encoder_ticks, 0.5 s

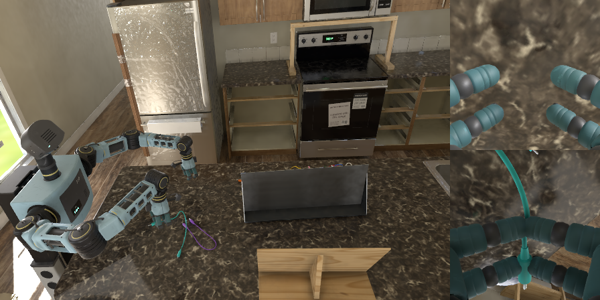R joints 101 25 -88 83 -77 104 -62, 486 -95 210, -12 -6 -99, 52 -86 -1, 0, tips 19 -5 108, 19 6 108, -19 9 107, -19 -10 107. L joints 71 60 -71 79 81 -91 -45, 525 393 69, -1 -1 -100, -45 89 0, 36, tips 19 26 110, 19 -26 110, -19 -26 110, -19 26 110. Torso joints 763. Base. Camera 859 -1017 1146, -8 84 -54, 100 3 -8
3196,2330,1043,2987,1170,3228,1343,0,19,-5,108,19,6,108,-19,9,107,-19,-10,107,2860,2730,1236,2952,2967,1016,1534,36,19,26,110,19,-26,110,-19,-26,110,-19,26,110,763,0,0,2048

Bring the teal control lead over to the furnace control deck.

3276,2400,1012,2923,1344,3243,1904,0,19,8,97,19,-13,89,-19,-8,91,-19,7,91,2858,2730,1235,2952,2967,1018,1534,36,19,26,110,19,-26,110,-19,-27,110,-19,27,110,764,0,0,2048
